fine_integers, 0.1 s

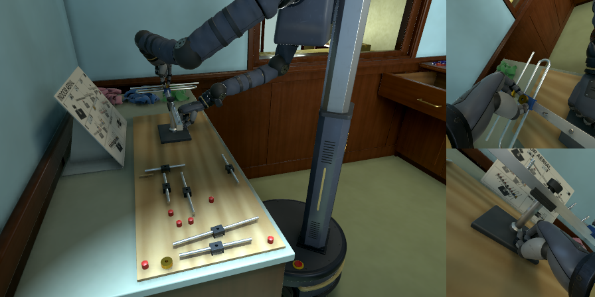R 474 165 791, 26 24 -94, 72 60 35, 0, tips 34 67 99, 20 42 63, 5 40 64, -10 37 58, -22 37 54. L 590 88 953, 0 0 -100, -10 99 0, 10, tips 15 -30 124, 15 -65 125, 7 -44 63, -10 -42 56, -22 -42 51. Base. Camera -166 1140 1298, 37 -80 -46, -91 -42 -1
47385,16536,79070,12451,26893,5030,0,3404,6733,9898,2028,4240,6337,517,4013,6389,-979,3727,5842,-2206,3736,5450,59024,8782,95299,-1627,31335,31,963,1493,-2981,12425,1508,-6513,12538,663,-4375,6349,-984,-4185,5634,-2209,-4162,5149,0,0,0

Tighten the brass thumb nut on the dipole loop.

47353,16115,77636,12446,26841,4703,0,3220,5807,10677,2029,4175,6429,520,3991,6417,-983,3733,5835,-2165,3731,5516,59144,8967,95096,-6375,30727,39,1257,1493,-2781,12425,1508,-6913,12538,659,-4342,6356,-1001,-4152,5654,-2186,-4115,5232,6,2,-4
